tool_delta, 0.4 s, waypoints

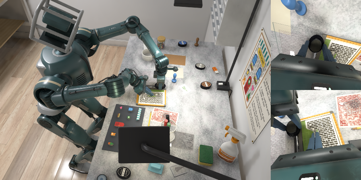R 81 1062 953, 70 71 -8, -11 -1 -99, 0. L 141 1052 1024, 3 99 13, -11 13 -99, 46. Base. Camera 1086, -1 73 68, 100 2 0

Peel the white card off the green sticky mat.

R501500503 L499497497501499500490 B500500500
